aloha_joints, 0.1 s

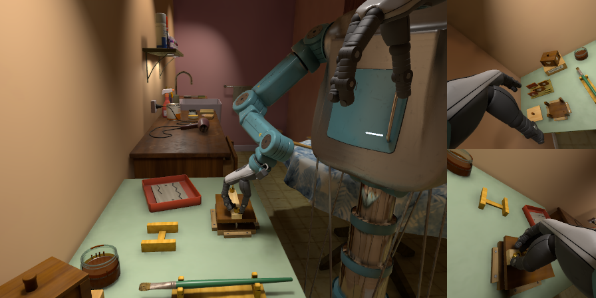R joints 44 28 -85 102 18 -108 134, 373 -180 888, 0 0 -100, 50 -87 0, 20, tips 14 29 125, 24 64 125, 7 65 126. L joints 68 51 -39 124 60 -106 53, 444 247 1254, 0 0 -100, -100 0 0, 96, tips 15 12 123, 21 -106 124, 4 -106 125. Torso joints 452. Base. Camera 766 469 1279, -46 -85 -28, -88 47 1
[1.186, 0.887, -0.678, 2.172, 1.043, -1.846, 0.919, 1.00, 0.015, 0.012, 0.123, 0.021, -0.106, 0.124, 0.004, -0.106, 0.125, 0.767, 0.488, -1.492, 1.783, 0.317, -1.883, 2.339, 0.21, 0.014, 0.029, 0.125, 0.024, 0.064, 0.125, 0.007, 0.065, 0.126, 0.452, 0.000, 0.000, 0.000]

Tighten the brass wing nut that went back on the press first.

[1.186, 0.887, -0.678, 2.173, 1.043, -1.846, 0.920, 1.00, 0.015, 0.012, 0.123, 0.021, -0.106, 0.124, 0.004, -0.106, 0.125, 0.733, 0.430, -1.399, 1.700, 0.361, -1.970, 2.451, 0.05, 0.017, 0.032, 0.125, 0.024, 0.064, 0.125, 0.006, 0.063, 0.125, 0.452, 0.000, 0.000, 0.000]
